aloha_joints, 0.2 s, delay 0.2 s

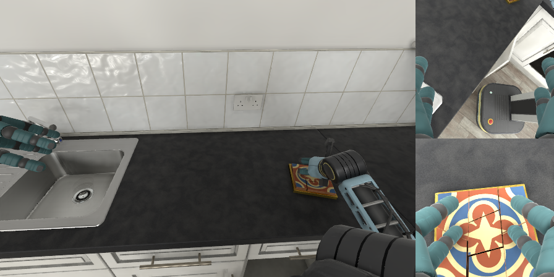R joints -40 27 60 127 29 -74 121, 276 -642 50, 40 -58 -70, -82 -57 0, 52, tips 19 -34 131, 19 34 131, -19 34 131, -19 -34 131. L joints 97 27 -70 64 -49 89 -122, 518 22 310, -21 -75 -63, -94 -3 34, 112, tips 19 66 131, 19 -66 131, -19 -66 131, -19 66 131. Torso joints 607. Base. Camera 123 -54 520, 65 -49 -58, -60 -80 0
[1.689, 0.467, -1.219, 1.122, -0.852, 1.556, -2.128, 1.00, 0.019, 0.066, 0.131, 0.019, -0.066, 0.131, -0.019, -0.066, 0.131, -0.019, 0.066, 0.131, -0.697, 0.463, 1.052, 2.213, 0.503, -1.294, 2.112, 0.47, 0.019, -0.034, 0.131, 0.019, 0.034, 0.131, -0.019, 0.034, 0.131, -0.019, -0.034, 0.131, 0.607, 0.000, 0.000, 0.000]

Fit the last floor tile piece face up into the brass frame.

[1.688, 0.468, -1.219, 1.122, -0.852, 1.555, -2.128, 1.00, 0.019, 0.066, 0.131, 0.019, -0.066, 0.131, -0.019, -0.066, 0.131, -0.019, 0.066, 0.131, -0.683, 0.541, 1.091, 2.288, 0.543, -1.422, 2.167, 0.47, 0.019, -0.034, 0.131, 0.019, 0.034, 0.131, -0.019, 0.035, 0.131, -0.019, -0.034, 0.131, 0.607, 0.000, 0.000, 0.000]
